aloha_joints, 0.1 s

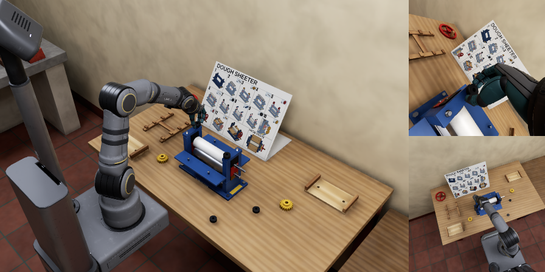R joints -27 13 -19 112 21 19 -22, 517 106 1004, 0 0 -100, 97 26 0, 29, tips 13 19 105, 18 60 105, 3 60 105. Torso joints 573. Base. Camera -374 -855 2015, 54 56 -64, 70 -71 -3
[-0.477, 0.230, -0.324, 1.961, 0.371, 0.335, -0.388, 0.36, 0.013, 0.019, 0.105, 0.018, 0.060, 0.105, 0.003, 0.060, 0.105, 0.573, 0.000, 0.000, 0.000]

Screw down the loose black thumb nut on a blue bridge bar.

[-0.486, 0.229, -0.328, 1.964, 0.363, 0.332, -0.374, 0.36, 0.013, 0.019, 0.105, 0.018, 0.060, 0.105, 0.003, 0.060, 0.105, 0.573, 0.000, 0.000, 0.000]
